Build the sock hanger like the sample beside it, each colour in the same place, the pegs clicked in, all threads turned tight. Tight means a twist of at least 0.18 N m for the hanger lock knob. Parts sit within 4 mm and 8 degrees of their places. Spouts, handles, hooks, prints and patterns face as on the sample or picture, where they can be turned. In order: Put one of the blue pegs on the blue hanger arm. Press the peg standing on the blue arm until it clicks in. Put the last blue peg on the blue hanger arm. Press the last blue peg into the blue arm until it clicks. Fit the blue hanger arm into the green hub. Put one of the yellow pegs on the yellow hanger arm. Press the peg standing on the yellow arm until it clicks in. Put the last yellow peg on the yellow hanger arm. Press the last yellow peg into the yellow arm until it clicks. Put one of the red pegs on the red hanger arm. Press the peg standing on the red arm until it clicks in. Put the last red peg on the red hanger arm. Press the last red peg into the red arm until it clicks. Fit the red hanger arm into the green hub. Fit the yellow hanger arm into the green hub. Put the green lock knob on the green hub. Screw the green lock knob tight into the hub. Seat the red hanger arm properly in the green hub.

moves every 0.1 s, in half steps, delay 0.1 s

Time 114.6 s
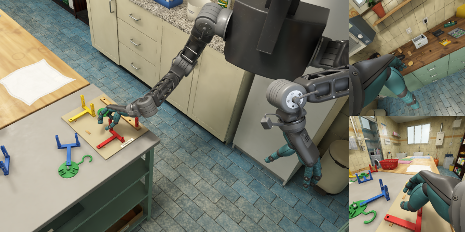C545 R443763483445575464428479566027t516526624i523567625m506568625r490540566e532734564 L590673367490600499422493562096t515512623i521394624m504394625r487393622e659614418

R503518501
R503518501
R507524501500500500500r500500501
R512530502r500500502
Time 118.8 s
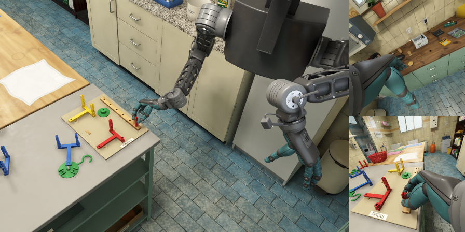C545 R477772503449570450430499571011t515533624i524559625m506557626r490540566e555722590 L590673368490600499422493562096t515512623i521394624m504394625r487393622e659614418

Rt500499500i500496500m500500499
Ri500495500
R500498500t501510497i499497499m499495498r500500499
R500488500t502519494i499495497m499490496r500500497
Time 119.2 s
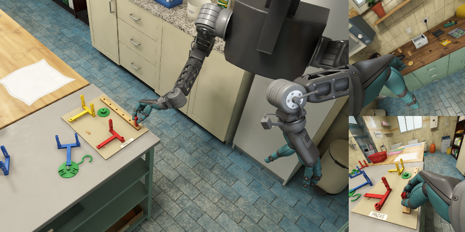C545 R477772503449570450430499571009t515532625i524555626m507555625r490540566e555722590 L590673368490600499422493562096t515512623i521394624m504394625r487393622e659614418

R498476496t503526491i498492496m499487495
R490472485t502524491i498491496m499488494r500500497
R478474468498498501500t502522491i498490496r500500497
R465476445e462532459
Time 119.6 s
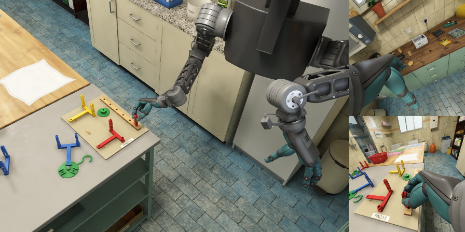C545 R477768502449570450430499571005t515536624i524556625m507554626r490540563e555722590 L590673368490600499422493562096t515512623i521394624m504394625r487393622e659614418

R454478428m499487493r500500497e450542440
R449480422e450542430
R454486430r500501497e458534433
R470498452500498500500
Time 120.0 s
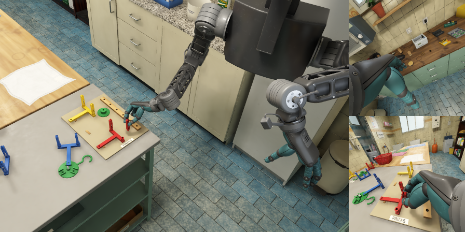C545 R466763486449569449429500570005t516535624i524556625m507554626r490540559e544732575 L590673367490600499422493562096t515512623i521394624m504394625r487393622e659614418

R483508474
R494508490r500501498
hold
hold
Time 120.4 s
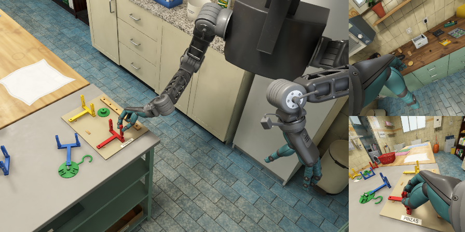C545 R463764481449569449429499570005t516535624i524556625m507554626r490541557e542733571 L590673368490600499422493562096t515512623i521394624m504394625r487393622e659614418

hold
R502502499504500500500
R504506498510498503500
R504508498510498504500
R502508499510498504500
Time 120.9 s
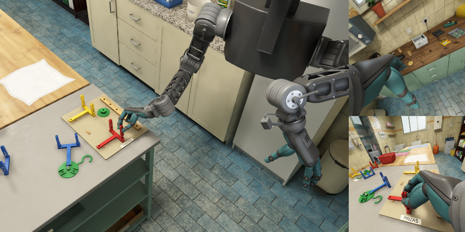C545 R463765481449571451428495569005t516535624i524556625m507554626r490542556e541733570 L590673367490600499422493562096t515512623i521394624m504394625r487393622e659614418

R501506497
hold
hold
hold
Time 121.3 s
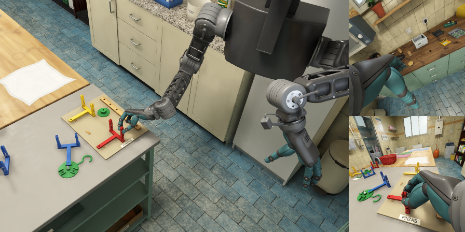C545 R463766481448571453428492569005t516535624i524556625m507554626r490542556e541734570 L590673368490600499422493562096t515512623i521394624m504394625r487393622e659614418

R500502500501502502500
R500506500
R500508500t501521492r500501499
R501508502
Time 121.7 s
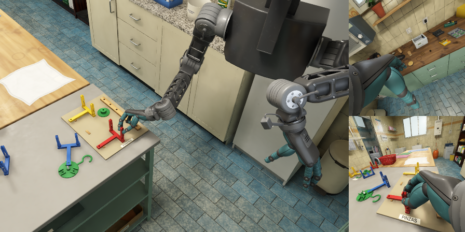C545 R463766481447571454428491569005t516535624i524556625m507554626r490542556e541734569 L590673367490600499422493562096t515512623i521394624m504394625r487393622e659614418

R501512502
R503516501
hold
R503510501
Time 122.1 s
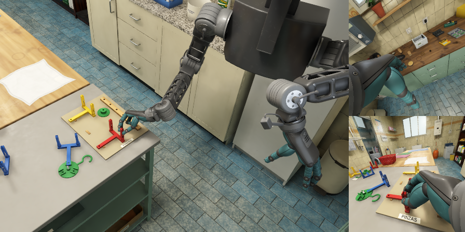C545 R463768481446571454428491569005t516535624i524556625m507554626r490543555e542734569 L590673367490600499422493562096t515512623i521394624m504394625r487393622e659614418

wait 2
R501504502t500511497i499495499m499493497
R500500500t499500500i500499500m500499500
Rt500498500i500502500m500502500
R500500500t500496500i500504500m500504500
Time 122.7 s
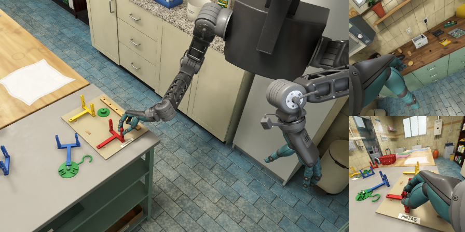C545 R463768481447571454428491569006t516534624i524556625m507554626r490543555e542734569 L590673368490600499422493562096t515512623i521394624m504394625r487393622e659614418

Rt500491499i501511499m500514499r500499503
R497496499t499490500i500511500r500498506
R493484492504500500500t499495500i500508500r500498508
R486474482510502503500m500503500r500498506e478506479
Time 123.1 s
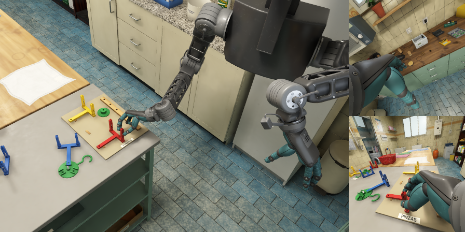C545 R463767481447571454428491569027t515525624i525567625m507567625r490541559e541734568 L590673368490600499422493562096t515512623i521394624m504394625r487393622e659614418

R482474466512502504500i499500500r500499505
R479480454515500505500t500501500m500499500
R481490454514500503500
R485496463510502503500
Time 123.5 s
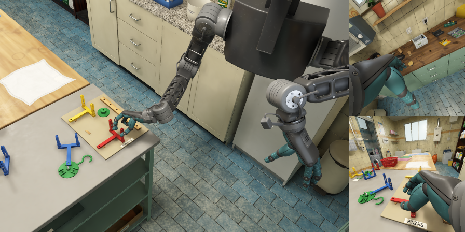C545 R460763475445574461429483569028t515525624i524568625m507568625r490540565e537736561 L590673368490600499422493562096t515512623i521394624m504394625r487393622e659614418

R492504480505502502500
R500512494
R503514501
R503516501
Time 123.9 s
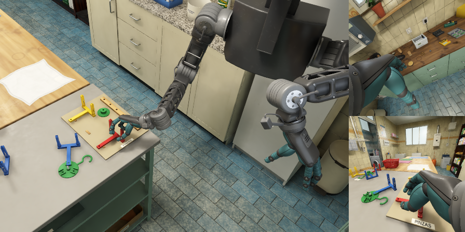C545 R457763470443575465430479568027t515526624i523568625m507568625r490540566e535737554 L590673367490600499422493562096t515512623i521394624m504394625r487393622e659614418

R502518499
R504522500r500500501
R505526502
R506530504
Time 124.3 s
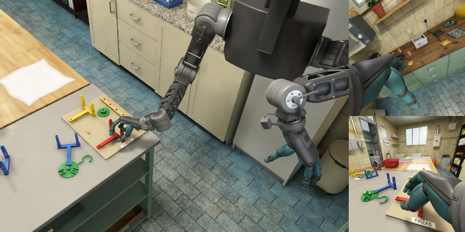C545 R457765470443574466430478568027t515526624i523568625m507568625r490540565e535737554 L590673367490600499422493562096t515512623i521394624m504394625r487393622e659614418

R505524502
Rr501500502
hold
hold
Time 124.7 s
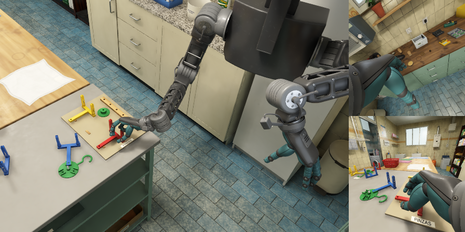C545 R458766470443575467430477568027t515526624i523568625m507568625r490540565e536737554 L590673367490600499422493562096t515512623i521394624m504394625r487393622e659614418

R503512503e492498507
R501502502496500500500r501499503e490498508
R498496501
R499490498t500494500i500507500m500507500
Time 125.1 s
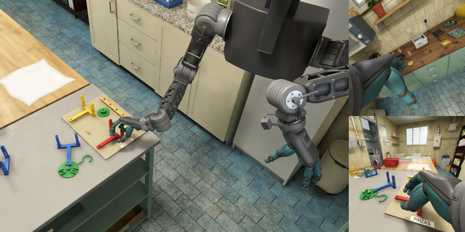C545 R458766470444576467430478568027t515526624i523568625m507568625r490540566e534737554 L590673367490600499422493562096t515512623i521394624m504394625r487393622e659614418

R498478496
R497466499r499501499
R494464502502500495500r499501498
R489470505506502487500
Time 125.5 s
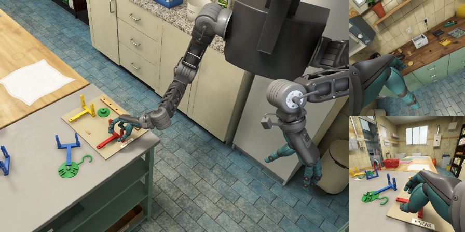C545 R457762469444575465430479568039t515520624i523574625m507574625r491540568e534737554 L590673367490600499422493562096t515512623i521394624m504394625r487393622e659614418

R481480506511504478500r500500499
R475490508517506472500
R474498511518506469500
R474500511519504466500e465494460
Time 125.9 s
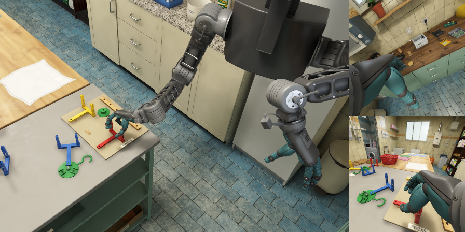C545 R454758471454585473429483569040t515520624i523574625m507575625r490540566e531737549 L590673368490600499422493562096t515512623i521394624m504394625r487393622e659614418

R474502511519504466500
R471500509519504466500
R471502509519502466500
R471502509518502469500
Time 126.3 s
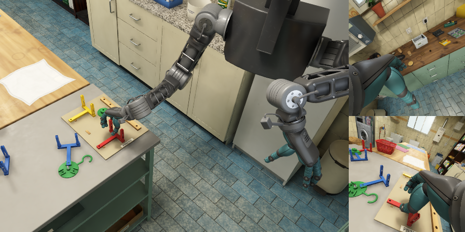C545 R449758474476596487428491569040t515520624i523575625m507575625r490540566e524736540 L590673368490600499422493562096t515512623i521394624m504394625r487393622e659614418

R474502511516502470500
R480502508513500473500
R487502505508500484500
hold
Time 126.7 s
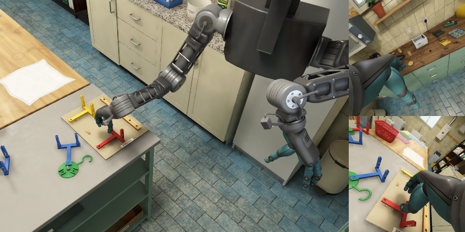C545 R444759477498600498428499569040t515520624i523575625m507575625r490540566e516733532 L590673367490600499422493562096t515512623i521394624m504394625r487393622e659614418

hold
hold
hold
hold
R499518498
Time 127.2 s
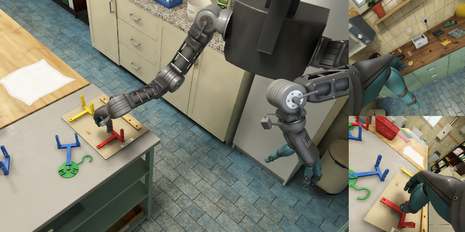C545 R444759477500600500428500569040t515520624i523575625m507575625r490540566e515732532 L590673368490600499422493562096t515512623i521394624m504394625r487393622e659614418

R500538496501500502500
R501556497
R502568499
R500570500e509504505
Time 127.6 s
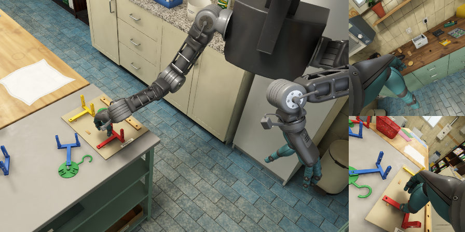C545 R443766476499600501428499569040t515520624i523575625m507575625r490540566e516733531 L590673367490600499422493562096t515512623i521394624m504394625r487393622e659614418

R500564500t500505500i500496500m500495500
R501548502
R503534501i500496500
R500518500t500504500i500496500m500495500
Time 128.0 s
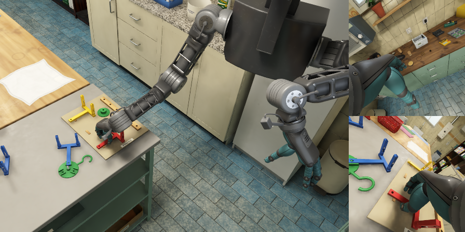C545 R443780476499600500428499569034t515523624i523572625m507571625r490540566e518734532 L590673368490600499422493562096t515512623i521394624m504394625r487393622e659614418

Rt500504500i500496500m500495500
Ri500496500
Rt500504500i500496500m500495500
Rt500504500i500496500m500495500
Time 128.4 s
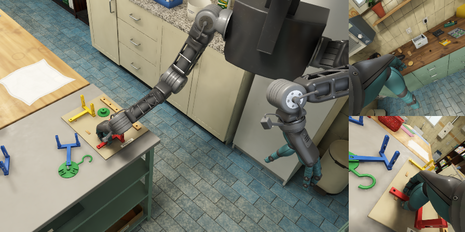C545 R443782476499600500428499569024t515527624i523567625m507566625r490540566e518734531 L590673368490600499422493562096t515512623i521394624m504394625r487393622e659614418

Rt500504500i500496500m500495500
Rt500504500i500496500m500495500
Rt500504500i500496500m500495500
Rt500499500i500496500m499500500
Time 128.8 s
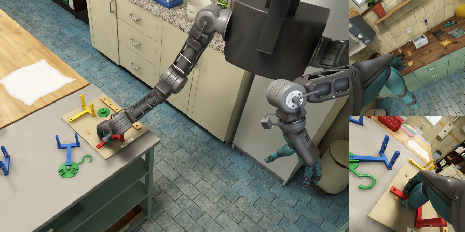C545 R443782476499600500428499569016t515531624i523562625m507560625r490540566e518734531 L590673368490600499422493562096t515512623i521394624m504394625r487393622e659614418

Ri500496500
R502498499t500502499i500501500m500498499
R500480500t501510497i500498499m500495498r500500499
R500458500t501517495i499496498m500492497r500500497
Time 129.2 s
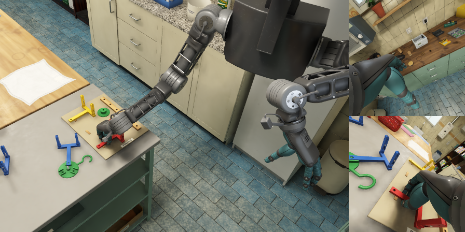C545 R444782476499600500428499569015t515530625i524559626m506560625r490540566e518734531 L590673368490600499422493562096t515512623i521394624m504394625r487393622e659614418

R497430499t501519494i499492497m499491496
R497410499t501517495m499490496r500500497
R497400499r500500497
R499398498e472486494
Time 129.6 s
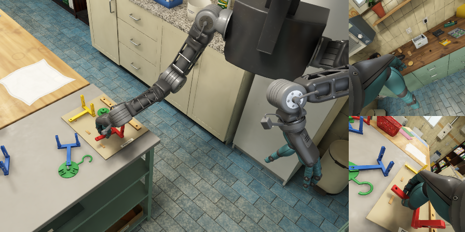C545 R444768476499600500428499569011t515533624i524559625m506559625r490540563e517733532 L590673368490600499422493562096t515512623i521394624m504394625r487393622e659614418

R498398496r500500497e487492473
R498398496499500498500e528502430
R502400495r500501497e553500401
R505402496e547488397
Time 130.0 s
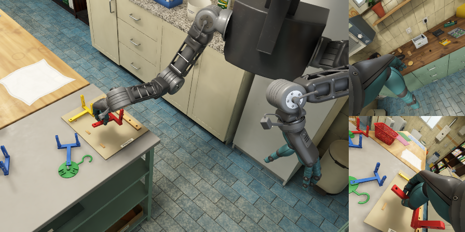C545 R443743476499600499428500569011t515533624i524559625m506559626r490541559e519732519 L590673368490600499422493562096t515512623i521394624m504394625r487393622e659614418

R501402497502498499500e532476403
R499404498r500501498e519468413
R498424496e510470433
R499448498e504476457
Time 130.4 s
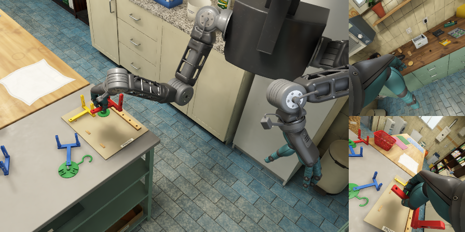C545 R444725477500600500427500569011t515533624i524559625m506559626r490542557e523727504 L590673368490600499422493562096t515512623i521394624m504394625r487393622e659614418

R500474500e503488480
hold
hold
hold
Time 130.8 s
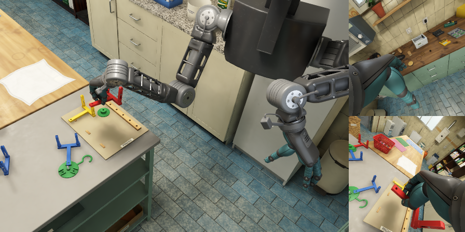C545 R444718476500600500427500569011t515533624i524559625m506559626r490542556e524724498 L590673368490600499422493562096t515512623i521394624m504394625r487393622e659614418

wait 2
B500497502
B497491510
B493483521
B490473533
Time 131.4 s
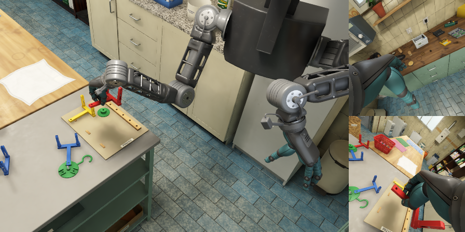C545 R443718475499600500427499568011t515533624i524559625m506559626r490542556e523724498 L591673368490600499421493562096t515512623i521394624m504394625r487393622e659614419

B487464544
B483456553
B478450560
B472446566
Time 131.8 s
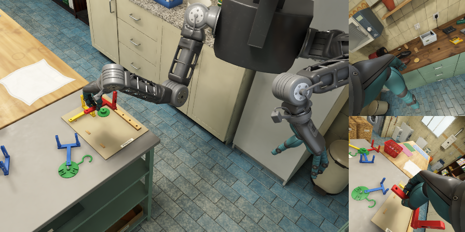C545 R438718465499600500418499557011t515533624i524559625m506559626r490542556e513724499 L600673380491600497413493549096t515512623i521394624m504394625r487393622e660614444

B468444570
B464443573
Rm500490495r500501500 B461444574
B458447574
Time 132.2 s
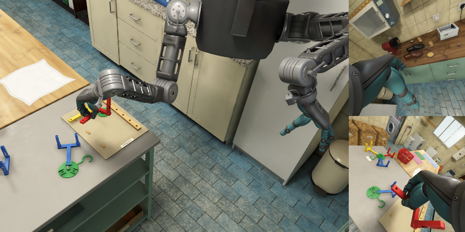C545 R437718454499600500409499541011t515533624i524559625m506559626r490542556e505724502 L611673401491600496406493533096t515512623i521394624m504394625r487393622e659614471

B457453571
B458458566
B461464559
B464471551
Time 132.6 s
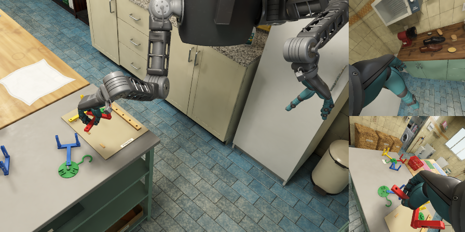C545 R441718446499600500402499518011t515533624i524559625m507559625r490543556e496724508 L624673435492600494401493510096t515512623i521394624m504394625r487393622e653614518

B470478542
B477484532
B485490521
B493496510
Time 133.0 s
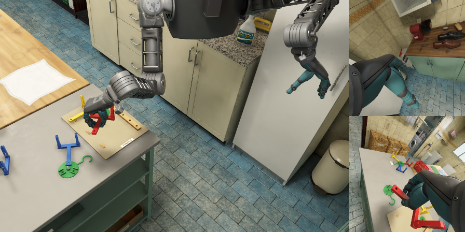C545 R446718444499600500400499507011t515533624i524559625m507559625r490543556e494724512 L628673454493600493400493498096t515512623i521394624m504394625r487393622e649614538

hold
hold
hold
hold
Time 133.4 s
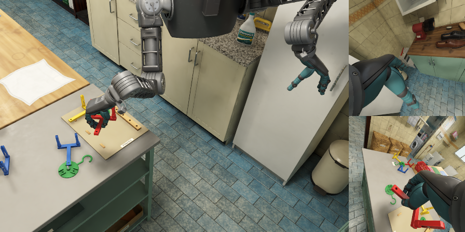C545 R447718443499600500400499506011t515533624i524559625m507559625r490543556e495724512 L629673455493600493400493497096t515512623i521394624m504394625r487393622e649614538

hold
Rt502516495m499489494
hold
hold
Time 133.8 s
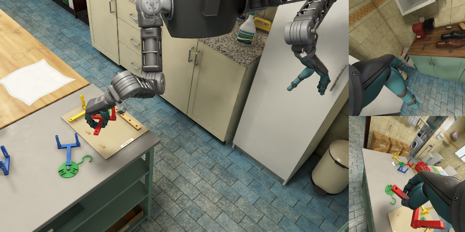C545 R447718443499600500400499506011t516533624i524559625m507558625r490543556e494724512 L629673455493600493400493497096t515512623i521394624m504394625r487393622e649614538

R500502500 L500502500
R500510500e500510500 L500510500e500510500
R500522500e500524500 L500522500e500524500
R500534500e499536498 L500536500e500536500
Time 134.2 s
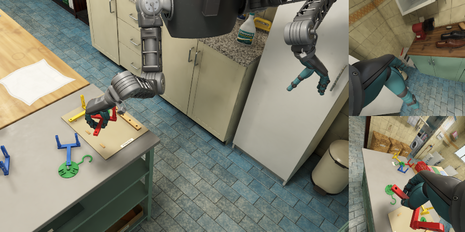C545 R447719443499600500400499506011t516532624i524559625m507558625r490543556e495727512 L629675455493600493400493497096t515512623i521394624m504394625r487393622e649616538

R500544500e501542502 L500546500e500542500
R500552500e502546506 L500552500e502546499
R500552500e502546504 L500550500e502546499
R500544500e500544500 L500544500e500544500
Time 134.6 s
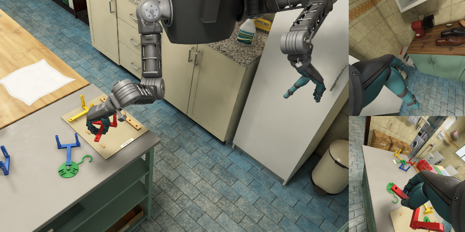C545 R447728443499600500400499506011t516532624i524559625m507558625r490543556e495734513 L629683455493600493400493497096t515512623i521394624m504394625r487393622e649623538

R500542500e500544500 L500544500e500544500
R500542500e500544500 L500542500e500544500
R500544500e500544500 L500542500e500544500
R500544500e500544500 L500542500e500544500
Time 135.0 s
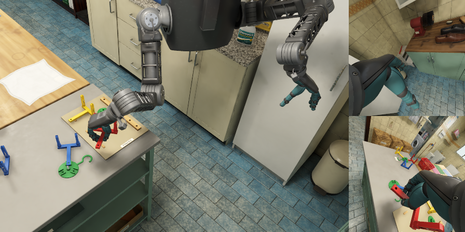C545 R447738443499600500400499506011t516532624i524559625m507558625r490543556e495743513 L629693456493600493400493497096t515512623i521394624m504394625r487393622e649633538

R500542500e500542500 L500542500e500542500
R500540500e500542500 L500542500e500542500
R500540500e500542500 L500542500e500542500
R500540500e500542500 L500540500e500542500
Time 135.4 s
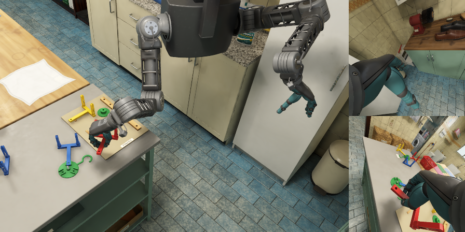C545 R447747443499600500400499506011t516532624i524559625m507558625r490543556e495752513 L629702456493600493400493497096t515512623i521394624m504394625r487393622e649642538

R500538500e499540498 L500536500e498540501
R500528500e498538494 L500528500e497536503
R500514500t500517494i499494498m498490495e498524494 L500516500e498524501
Le500508500
